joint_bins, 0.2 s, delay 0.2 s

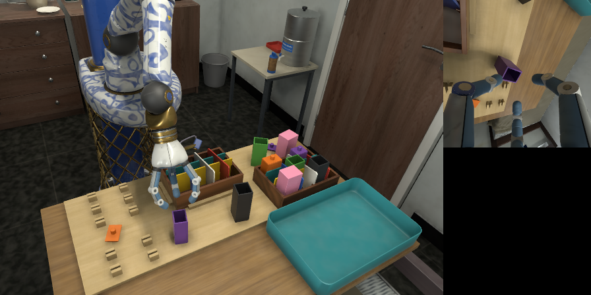R joints -15 39 -25 107 -121 -18 140, 618 -44 154, 44 -1 -90, 86 -27 43, 59, tips 0 -37 147, 33 18 147, -33 19 146. Torso joints 585. Base. Camera 1153 -259 758, -67 42 -61, 49 87 6

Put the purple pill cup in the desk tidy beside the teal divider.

131 163 110 85 134 78 141 105 128 128 128 128 128 128 128 128 128 127 128 128 128
